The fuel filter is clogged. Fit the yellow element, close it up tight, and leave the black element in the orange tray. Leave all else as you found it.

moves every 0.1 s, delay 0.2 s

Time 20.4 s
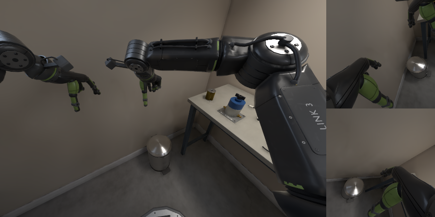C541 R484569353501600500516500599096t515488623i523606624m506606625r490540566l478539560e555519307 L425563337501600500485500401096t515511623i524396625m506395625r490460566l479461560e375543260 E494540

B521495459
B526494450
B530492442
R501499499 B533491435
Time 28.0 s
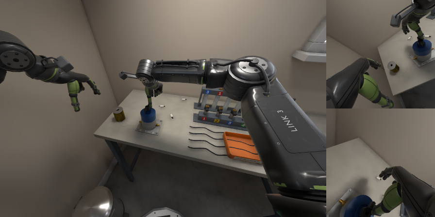C541 R483585370500600500513500599083t508496623i524595625m506594625r490540567l479539560e549531312 L425563337500600500484500401096t515511623i524396625m506395625r490460566l479461560e374543259 E494540

R485499478t507503501e490494497
R496498473t508499501e502490497
R509498475t506497500
R520499482t503495499
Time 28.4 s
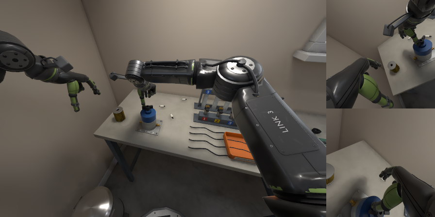C541 R477585363500600500513500599074t515505625i524595625m506594625r490540567l479539560e546529310 L425563337500600500484500401096t515511623i524396625m506395625r490460566l479461560e375543259 E494540

R526499494t500494499
R525499506t497494499
R517499517t494495499
R508499524t493498500
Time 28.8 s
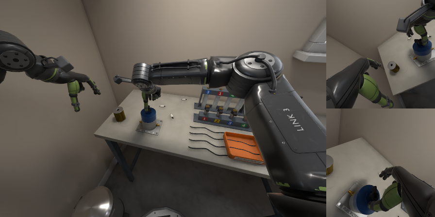C541 R486585361500600500514500599081t521498624i524595625m506594625r490540567l479539560e556528311 L425563337500600500484500401096t515511623i524396625m506395625r490460566l479461560e375543259 E494540

R496498524t493502500
R484498520t496505501
R477499508t500507501e471504500
R475499495t504506501e475499497
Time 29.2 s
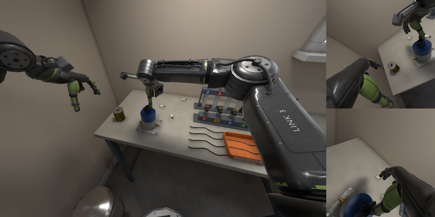C541 R484585370500600500513500599085t509495623i524595625m506594625r490540567l479539560e551531312 L425563337500600500484500401096t515511623i524396625m506395625r490460566l479461560e374543259 E494540

R480499482t507504501
R490498475t508500501
R504498474t505498500
R516498479t501498500
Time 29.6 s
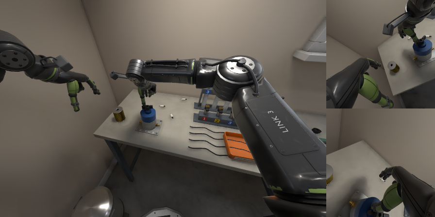C541 R477585364500600500513500599078t514502625i524595625m506594625r490540567l479539560e546529311 L425563337500600500484500401096t515511623i524396625m506395625r490460566l479461560e375543259 E494540

R522499489
R521499499
R516499505
R510499505
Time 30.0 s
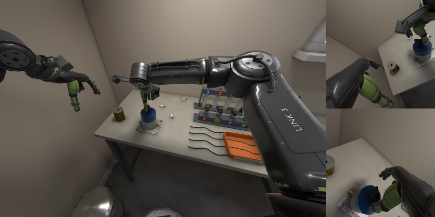C541 R484585360500600500514500599080t516500625i524595625m506594625r490540567l479539560e554528311 L425563337500600500484500401096t515511623i524396625m506395625r490460566l479461560e375543260 E494540

R500499496
R491498485e492494498
R487497479
R488498480
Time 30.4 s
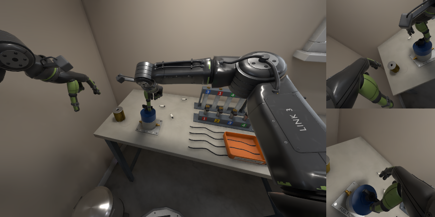C541 R484585358500600500513500599080t516500625i524595625m506594625r490540567l479539560e554527310 L425563337500600500484500401096t515511623i524396625m506395625r490460566l479461560e375543259 E494540

R493498488
hold
R501499499
hold
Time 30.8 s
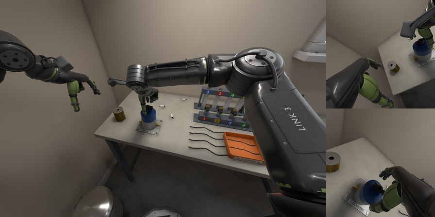C541 R481584353500600500513500599080t516500625i524595625m506594625r490540567l479539560e552526310 L425563337500600500484500401096t515511623i524396625m506395625r490460566l479461560e375543259 E494540

Rt499505500i500493500m500494500
R501500499t499511500i500487500m500488500
R501502499t500511500i500487500m500488500
Rt500511500i500487500m500488500
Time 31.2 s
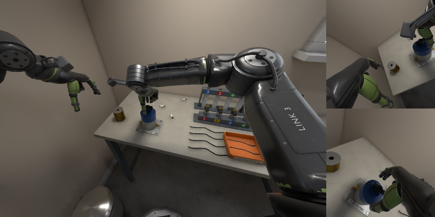C541 R480585353500600500513500599069t515504625i524588625m506589625r490540567l479539560e552526310 L425563337500600500484500401096t515511623i524396625m506395625r490460566l479461560e375543259 E494540

Rt500510500i500488500m500488500
Rt500510500i500488500m500488500
Rt500509500i500489500m500488500
Rt500510500i500489500m500487500
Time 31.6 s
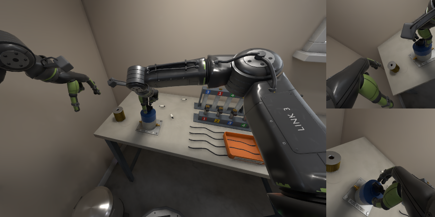C541 R480585353500600500513500599040t515518625i524572625m506573626r490540567l479539560e552526310 L425563337500600500484500401096t515511623i524396625m506395625r490460566l479461560e375543259 E494540

Rt500510500i500489500m500488500
Rt500511500i500495500m500494500
Rt500506500i500499500m500498499
R501499498t500503498i499499499m500497498r500500499l500500499
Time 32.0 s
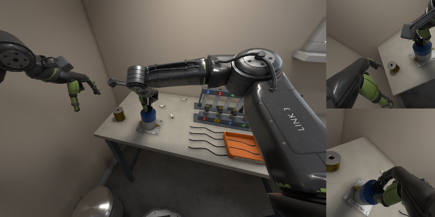C541 R480585353500600500513500599017t515529625i524560626m506561626r490540567l479539560e552526310 L425563337500600500484500401096t515511623i524396625m506395625r490460566l479461560e375543259 E494540

Rt501508497i499495498m500494497r500500497l500500497
Rt501512495i499493497m500491496
Rr500500497l501500497
Rt501513496i499492498m499490496r500500497l501500498
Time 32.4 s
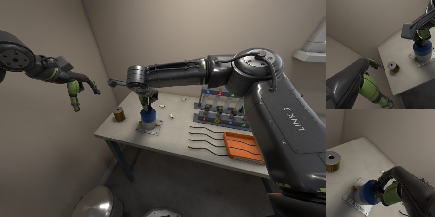C541 R481585353500600500513500599014t515531624i524559625m507561625r490540564l479539557e552526310 L425563337500600500484500401096t515511623i524396625m506395625r490460566l479461560e375543259 E494540

Rr500500497l501500498
R501499498500499500500r500500497l500500498
R501498498500493500500m500491497r500500497l500500498
R501496498500485500500
R501493498500482501500r500501497l500501498
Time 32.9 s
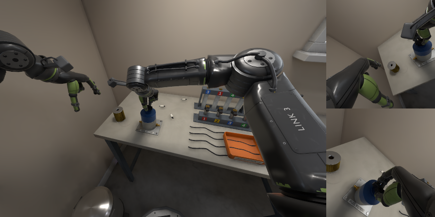C541 R481585353500600500512500599014t515531624i524559625m506560625r490540560l479540555e553526310 L425563337500600500484500401096t515511623i524396625m506395625r490460566l479461560e375543259 E494540

R501489498500482501500
R501480498500485500500
R502471499500490500500r499501499l500501499e508489495
R502463500500491500500e507486493
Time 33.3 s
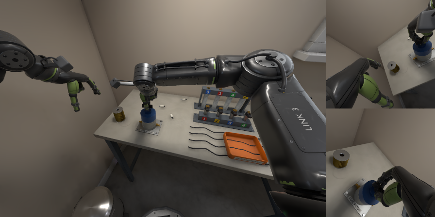C541 R480582353500600500486500599014t515530624i524558625m506560626r491541557l479540552e560526310 L425563337500600500484500401096t515511623i524396625m506395625r490460566l479461560e375543259 E494540

R505462499500491500500e509488494 L503499500
R514474496500490500500r500502499l500501499e519494495 L513502503
R524492493500490500500e529501496 L526506506
R533511491499489501500e539511496 L538510509
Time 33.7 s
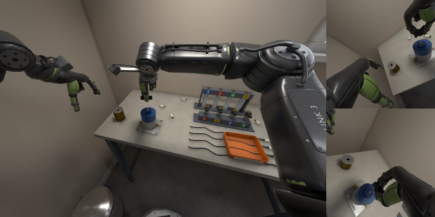C541 R482568353500600500473500596014t515530624i524558625m506560626r490541557l478541552e565521307 L426563337500600500484500401096t515511623i524396625m506395625r490460566l479461560e376543261 E494540

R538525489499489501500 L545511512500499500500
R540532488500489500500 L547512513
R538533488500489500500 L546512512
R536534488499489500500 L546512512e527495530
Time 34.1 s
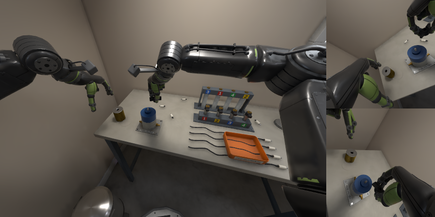C541 R496574349500600500457500590014t515530624i524558625m506560626r490543556l478542551e583528305 L442567342500600500485500401096t515511623i524396625m506395625r490460566l479461560e383541273 E494540

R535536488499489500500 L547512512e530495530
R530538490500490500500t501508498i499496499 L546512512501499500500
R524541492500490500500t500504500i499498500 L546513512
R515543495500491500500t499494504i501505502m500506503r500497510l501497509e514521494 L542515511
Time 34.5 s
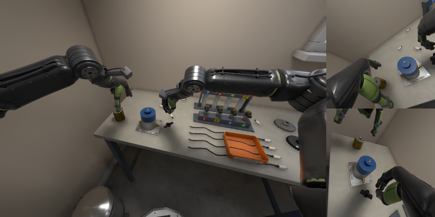C541 R511590344500600500443500582000t516542621i523553623m506552623r490543556l478542551e599539299 L462573348500600500485500401096t515511623i524396625m506395625r490460566l479461560e395540286 E494540

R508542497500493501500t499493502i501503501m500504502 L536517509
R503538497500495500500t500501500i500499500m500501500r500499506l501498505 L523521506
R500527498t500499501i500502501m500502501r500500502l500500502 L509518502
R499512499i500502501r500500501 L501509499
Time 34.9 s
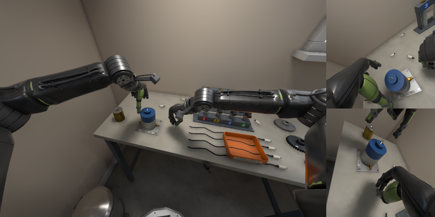C541 R517608343500600500433500575004t515537623i524556625m506556625r490540565l479539559e603548297 L479581352500600500486500401096t515511623i524396625m506395625r490460566l479461560e407543294 E494540

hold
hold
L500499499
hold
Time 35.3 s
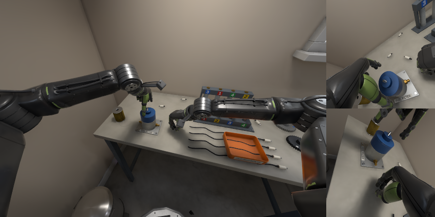C541 R517614343500600500433500574006t515537624i523557626m506557625r490540566l479539559e603549298 L480585353500600500486500401096t515511623i524396625m506395625r490460566l479461560e408545294 E494540

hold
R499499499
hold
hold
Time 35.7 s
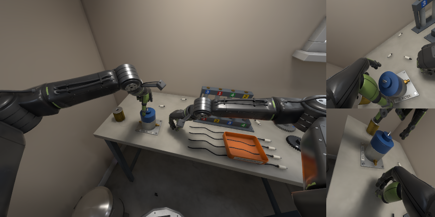C541 R517614343500600500433500574006t515537624i523557626m506557625r490540566l479539560e603549298 L480585353500600500486500401096t515511623i524396625m506395625r490460566l479461560e407545294 E494540

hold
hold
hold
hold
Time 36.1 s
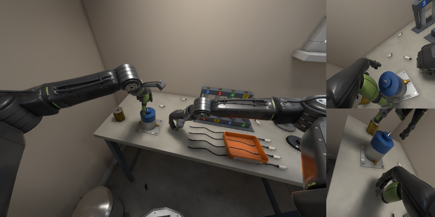C541 R517614343500600500433500574006t515537624i523557626m506557625r490540566l479539560e603549298 L480585353500600500486500401096t515511623i524396625m506395625r490460566l479461560e407545295 E494540

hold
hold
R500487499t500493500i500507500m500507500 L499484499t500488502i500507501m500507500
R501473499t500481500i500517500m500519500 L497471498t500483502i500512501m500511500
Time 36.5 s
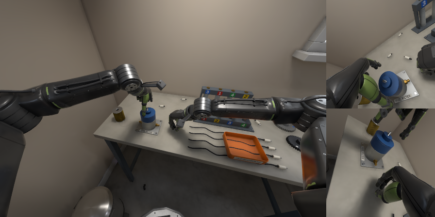C541 R517614343500600500433500574006t515537624i523557626m506557625r490540566l479539560e603549298 L480585353500600500486500401096t515511623i524396625m506395625r490460566l479461560e407545294 E494540

R508464497500501500500t500470500i500523500m500529500 L488470491500499500500t500485501i500511500m500511500
R516463495500503500500t500470500i500530500m500524501 L475479484500498500500t500490500i500509500m500512500
R526466493500506499500m500519500 L462490478500496500500t500491500i500509500m500512500
R534470491500508499500m500510499 L454501473500493500500t500489500i500510500m500512500e463502473
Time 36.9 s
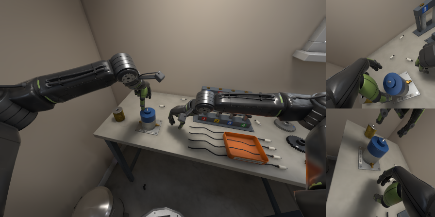C541 R519603342500600500434500575050t515514625i523577626m506581626r490540566l479539560e607544294 L476575350500600500487500401072t515495625i524409626m506407625r490460566l479461560e403540291 E494540

R540475490500509500500e526494469 L451506471500491500500t500496500i500509500m500511500e461504468
R543478490500510500500 L451506471500491500500t500498500i500504500m500505500e464505466
R544479490500510500500 L451506472499491500500t500498500i500505500m500504500
R545479490500510500500 L451507472499491500500
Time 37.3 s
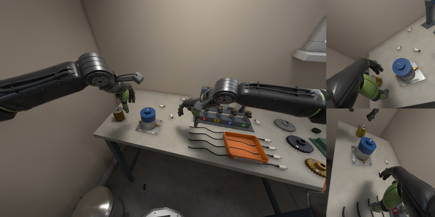C541 R535590339500600500443500582079t515500625i523594626m506594625r490540566l479539560e618542281 L457575340500600501497501400050t515486625i524420626m506421626r490460566l479461560e387542278 E494540

R545479490500510499500 L451507471500491500500t500501499i500501499
R543480490500509499500 L451506471500491501500t500495499i500504499m500503499r500500499l500499499
R535483492499508499500 L451506471499491501500t500498500i500501500m500500499r500499500
R525488494499507500500 L451506472499491500500m500499500
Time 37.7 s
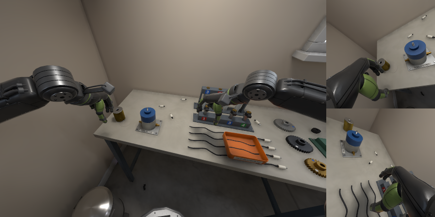C541 R554582335500600501457499590080t515500625i523594626m506594625r490540566l479539560e627546266 L436579328500600501511501401046t515485624i524423625m506424626r490460566l479461560e373547259 E494540

R513493497500505500500 L451506473500491500500i500499500r500500501
L452508472500491500500
R500499499500500499500 L454513471499488500500
L456519471499484500500
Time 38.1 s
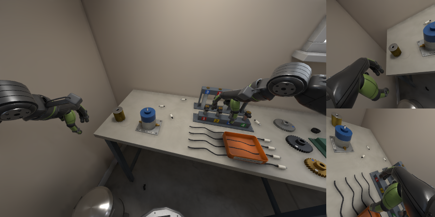C541 R564578333499600500465500594080t515500625i523594626m506594625r490540566l479539560e629547261 L415582316500600501525501403043t515482625i524424625m506424625r490460566l479460559e366552237 E494540

L462528473500482501500
L468535475500481501500
L474542476500481500500
Re500500501 L479546478500481500500e503505478
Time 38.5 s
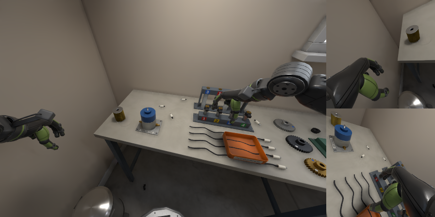C541 R564578333500600500464500593080t515500625i523594626m506594625r490540566l479539560e629547262 L397592304500600501547500412044t515482625i524424625m506423625r490460566l479460559e366555217 E494540

L484549481500482500500
L488551483500482500500
L491553483499481501500
L494553485500481501500
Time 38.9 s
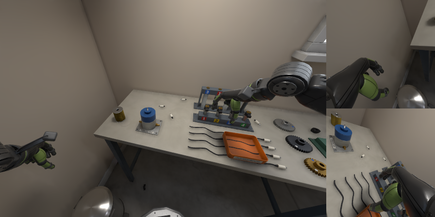C541 R564578333500600500464500593080t515500625i523594626m506594625r490540566l479539560e629547262 L388613295501600501569500428044t515482625i524424625m506423625r490460566l479460559e367556211 E494540

L494553486500482500500
L494553486500482500500
L494553485500481500500
L495552484500481500500
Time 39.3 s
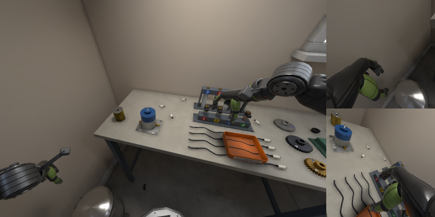C541 R564578333500600500464500593080t515500625i523594626m506594625r490540566l479539560e629547262 L385636289500600500586500450044t515482625i524424625m506423625r490460566l479460559e366558221 E494540

L496551481500481500500
L497550477500481500500e504518531
L499548472500481500500e505519527
L500544469501481501500e506524518
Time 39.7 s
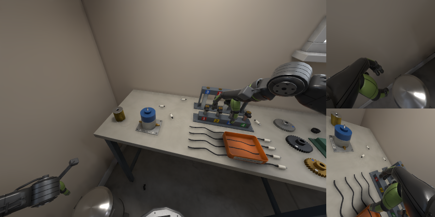C541 R564578333500600500464500593080t515500625i523594626m506594625r490540566l479539560e629547262 L383660281500600500597500476044t515482625i524424625m506423625r490460566l479460559e366565234 E494540

L502542464500481501500e507527511
L503540463500482500500e507527505
L504532467500485500500e507524501
L504524472500487500500e505519496
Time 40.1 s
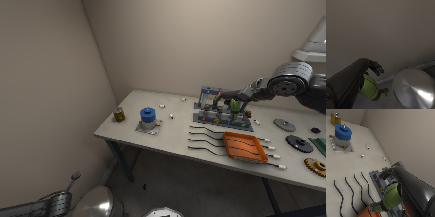C541 R564578333500600500464500593080t515500625i523594626m506594625r490540566l479539560e629547262 L383679267499600500600501504044t515482625i524424625m506423625r490460566l479460559e369576240 E494540

R500499500 L504521476500489499500e505519489
L504521476500489499500e505521478
L504520474500489500500e506522471
L503519473500489500500e508522468
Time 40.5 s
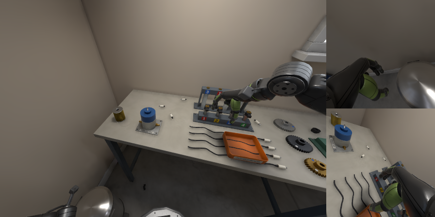C541 R564578333500600500464500593080t515500625i523594626m506594625r490540566l479539560e629547262 L385691255500600500597500522044t515482625i524424625m506423625r490460566l479460559e372585235 E494540

L503520471500489500500e510522466
L505524467500487500500e515524462
L506527462500484500500e520526459
L506530458500483500500e524526458
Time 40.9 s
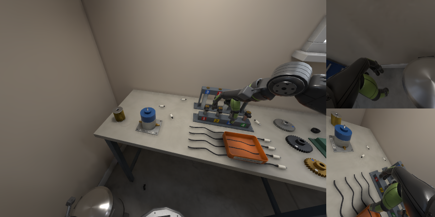C541 R564578333500600500464500593080t515500625i523594626m506594625r490540566l479539560e629547262 L386700243500600500592500539044t515482625i524424625m506423625r490460566l479460559e376595220 E494540

L506531457500482500500e527524460
L505527462500481501500e527520467
L504520470500482501500e523516476
L502511484500489500500e514509486
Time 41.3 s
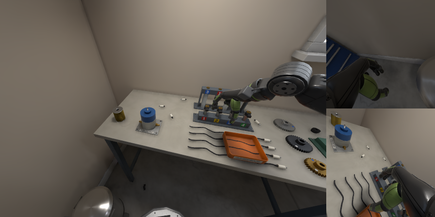C541 R564578333500600500464500593080t515500625i523594626m506594625r490540566l479539560e629547262 L389713226500600500579500561044t515482625i524424625m506423625r490460566l479460559e387605204 E494540

L501503495500496500500
L500500500
hold
hold
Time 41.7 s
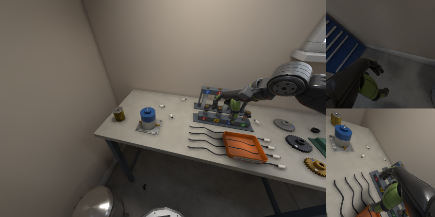C541 R564578333500600500464500593080t515500625i523594626m506594625r490540566l479539560e629547262 L389718219500600500570500572044t515482625i524424625m506423625r490460566l479460559e391608200 E494540

hold
R499500501
R499500503 L500500502
R499500503
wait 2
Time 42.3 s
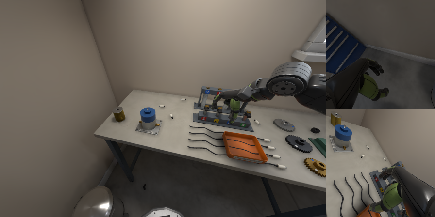C541 R564578333500600500464500593080t515500625i523594626m506594625r490540566l479539560e629547263 L389718220500600500570500572044t515482625i524424625m506423625r490460566l479460559e391608200 E494540

hold
L501499501e505502494
Le513505486
Le520508480
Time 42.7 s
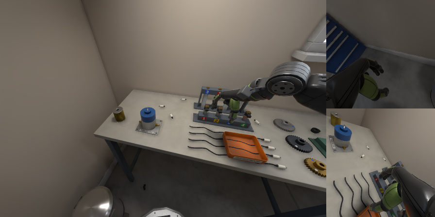C541 R563578333500600500464500593080t515500625i523594626m506594625r490540566l479539560e629547263 L390718220500600500570500572044t515482625i524424625m506423625r490460566l479460559e392608199 E494540

R500500500 Le524509479
Le526509481
Le527510483
Le529511484
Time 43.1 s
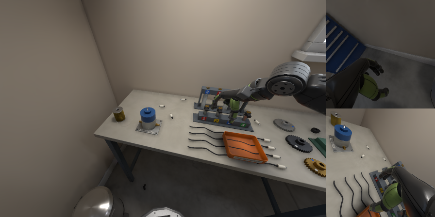C541 R563578333500600500464500593080t515500625i523594626m506594625r490540566l479539560e629547263 L390718220500600500570500572044t515482625i524424625m506423625r490460566l479460559e401612191 E494540

Le531511487
Le533511490
L499500500e534511492
Le530510495
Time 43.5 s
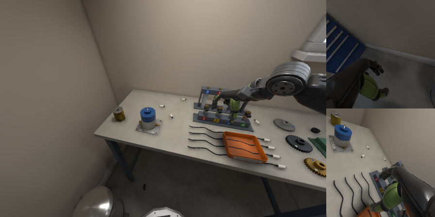C541 R563578333500600500464500593080t515500625i523594626m506594625r490540566l479539560e628547263 L390718220500600500570500572044t515482625i524424625m506423625r490460566l479460559e414616185 E494540

hold
hold
hold
hold
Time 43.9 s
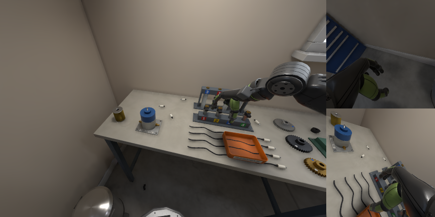C541 R563578333500600500464500593080t515500625i523594626m506594625r490540566l479539560e628547263 L389718220500600500570500572044t515482625i524424625m506423625r490460566l479460559e422619184 E494540

B500500496
B500500489
B500500479
B500500470
B500500461
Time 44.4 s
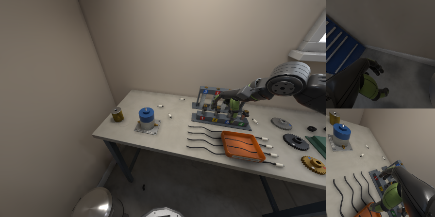C541 R563578333500600500464500593080t515500625i523594626m506594625r490540566l479539560e628547262 L389718220500600500570500572044t515482625i524424625m506423625r490460566l479460559e422619184 E494540

B500500454
B500500447
B500500440
B500500434
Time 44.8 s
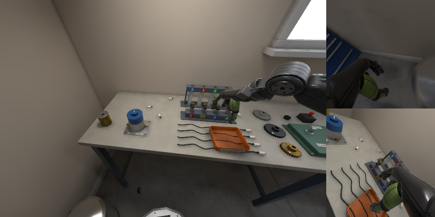C541 R563578333500600500464500593080t515500625i523594626m506594625r490540566l479539560e628547263 L389718220500600500570500572044t515482625i524424625m506423625r490460566l479460559e422619184 E494540

B500500429
B500500425
B500500422
B500500419
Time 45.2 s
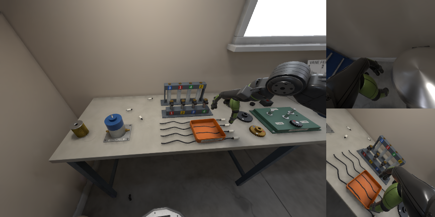C541 R563578333500600500464500593080t515500625i523594626m506594625r490540566l479539560e628547263 L389718220500600500570500572044t515482625i524424625m506423625r490460566l479460559e422619184 E494540

B500500418
B500500418
B500500419
B500500421
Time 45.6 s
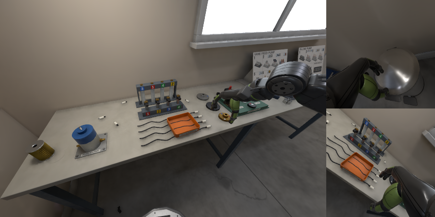C541 R563578333500600500464500593080t515500625i523594626m506594625r490540566l479539560e628547263 L389718220500600500570500572044t515482625i524424625m506423625r490460566l479460559e422619184 E494540

B500500423
B500500427
B500500432
B500500437
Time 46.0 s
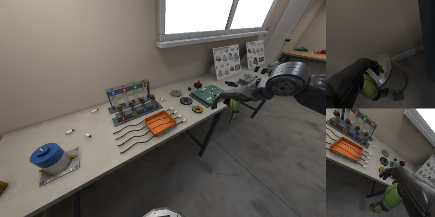C541 R563578333500600500464500593080t515500625i523594626m506594625r490540566l479539560e628547263 L389718220500600500570500572044t515482625i524424625m506423625r490460566l479460559e422619184 E494540

B500500444
B500500452
B500500459
B500500466
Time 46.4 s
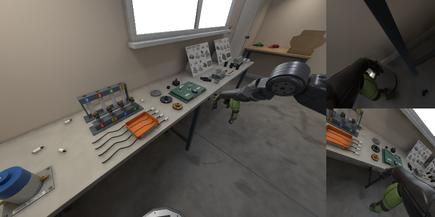C541 R563578333500600500464500593080t515500625i523594626m506594625r490540566l479539560e628547263 L389718220500600500570500572044t515482625i524424625m506423625r490460566l479460559e422619184 E494540

B500500475
B500500484
hold
hold
